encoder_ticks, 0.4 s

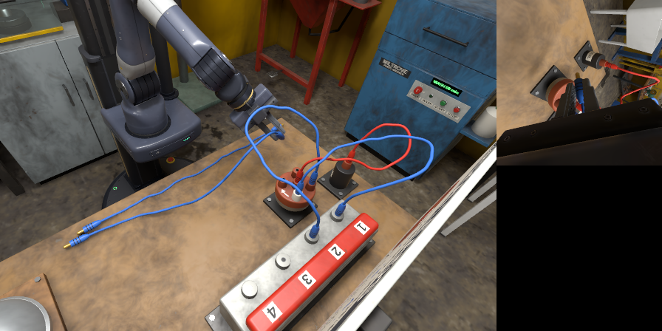R joints -6 16 96 45 39 -2, 541 151 175, 51 50 -70, 16 75 65, 14. Torso joints 391. Base. Camera 886 -295 661, -47 48 -74, 66 75 7
1979,2225,3143,2557,2489,2031,14,391,0,0,2048

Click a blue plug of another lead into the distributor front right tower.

1993,2244,3093,2432,2485,1948,0,391,0,0,2048
